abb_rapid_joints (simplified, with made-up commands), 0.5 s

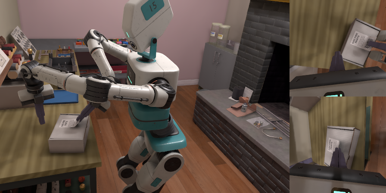R joints 120 -7 -110 115 -104 82 42, 407 40 923, 63 -10 -77, -76 12 -64, 0. L joints 107 21 -102 63 113 -88 -28, 569 119 972, -2 -13 -99, -93 -36 7, 0. Torso joints 305. Base. Camera 378 1107 1559, -25 -87 -43, -97 24 7
T_ROB_R: MoveAbsJ [119.6,-7.3,-109.9,114.9,-103.9,82.2,41.9], v10, fine, tool0;
T_ROB_R: g_MoveTo 0.0;
T_ROB_L: MoveAbsJ [107.1,21.1,-102.4,63.4,113.5,-87.6,-27.9], v10, fine, tool0;
T_ROB_L: g_MoveTo 0.0;
Set_torso [305.4];
Set_base [0.0,0.0,0.0];

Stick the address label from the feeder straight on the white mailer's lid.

T_ROB_R: MoveAbsJ [119.0,-7.8,-110.6,114.8,-104.6,82.0,42.6], v20, fine, tool0;
T_ROB_L: g_MoveTo 0.2;
Set_base [0.0,-0.2,0.0];
